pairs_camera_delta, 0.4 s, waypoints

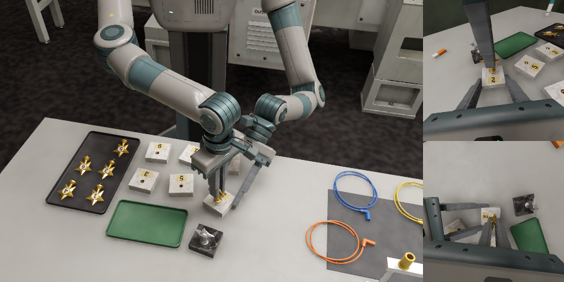R 15 124 966, 0 70 72, -69 52 -51, 10. L 35 142 1021, -48 88 0, -80 -43 42, 65. Camera 1696, 0 -70 -71

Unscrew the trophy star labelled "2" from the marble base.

R: position x=+1 y=+0 z=-1 rotation rx=+0.2 ry=-33.6 rz=-34.3 grip=+40 | L: position x=+0 y=-1 z=+0 rotation rx=-0.1 ry=+0.0 rz=+0.1 grip=-10
